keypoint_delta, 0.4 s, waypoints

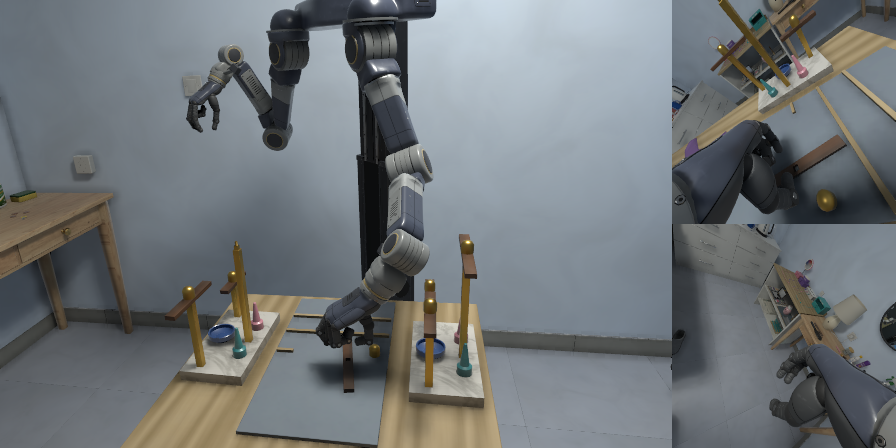R -419 211 1530, 0 100 1, -84 0 -54, 30, tips 15 24 125, 24 70 126, 7 69 125, -10 40 66, -21 39 59. L -7 559 815, 0 100 0, 100 0 0, 18, tips 17 -24 106, 17 -71 107, 6 -44 74, -9 -40 66, -21 -39 60. Base. Camera 605, -2 34 94, 100 5 0

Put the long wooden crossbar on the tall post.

R500500500496500497504500502i500500500m500500500r500500500l499500500 L499541501495500500504500500t501501500i500500500m499500500r500500500l500500500 B500500500
